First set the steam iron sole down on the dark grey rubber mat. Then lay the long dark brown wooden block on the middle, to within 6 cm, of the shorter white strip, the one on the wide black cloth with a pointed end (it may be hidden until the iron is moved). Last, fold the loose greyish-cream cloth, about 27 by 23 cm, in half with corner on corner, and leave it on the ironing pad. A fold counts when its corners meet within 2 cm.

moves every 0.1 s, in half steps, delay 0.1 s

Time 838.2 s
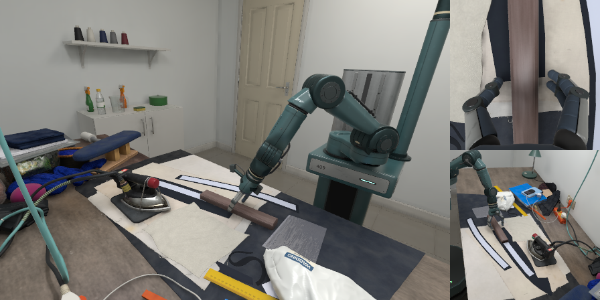C521 R513615417462591519553505585067t500458622i510540623m490540623e568515409

R501504503
hold
hold
Rt500505500i500495500m500495500
Rt500513500i500488500m500488500
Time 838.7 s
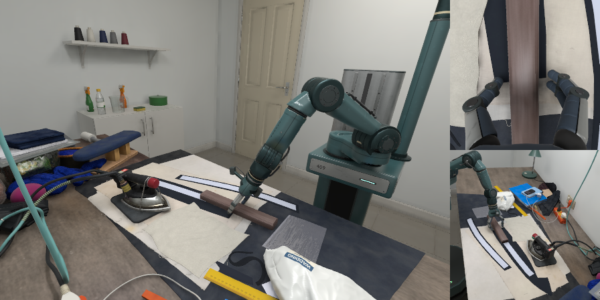C521 R513616417462591519553505585067t500459622i510540623m490540623e568517409

Ri500488500m500488500
Ri500488500m500488500
Rt500504500i500496500m500496500
Rt500507498i500495499m500495499
Rt500519495i500488497m500488497
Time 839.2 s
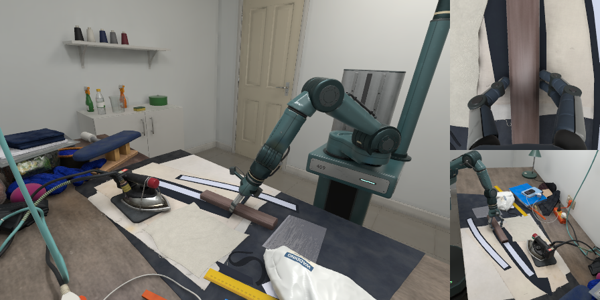C521 R513616417462591519553505585044t500469622i510528623m490528623e568517409

Rt500531488i500478493m500478493
R501496503t500531488i500476493m500477493
R501480503t500533486i500473491m500473491
R495460504
R479444515
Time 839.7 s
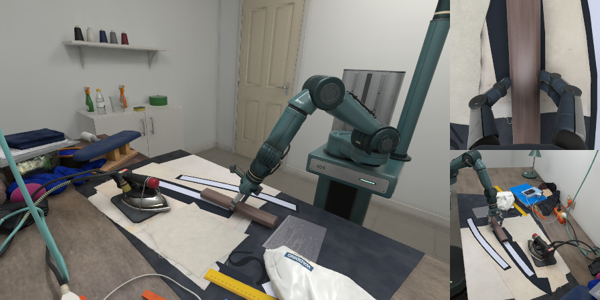C521 R513613417462591519553505585040t500473621i510527622m490527623e568516410

R460438527e477458519
R435458542501498498500e455480528
R417484555500494500500
R410496560500494500500
R410498560500494500500
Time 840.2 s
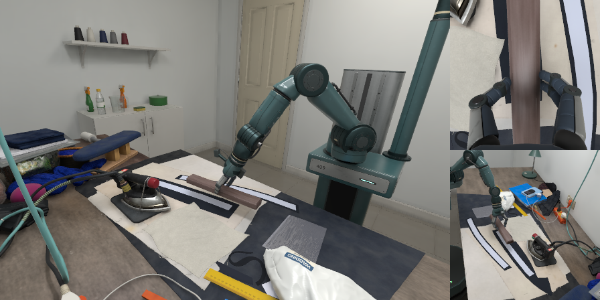C521 R497604427462591518551504586040t500473621i510527622m490527623e559508416

R410498560499494502500
R410498560499496502500
R412500559499496502500
R417506555499494502500
R440530541
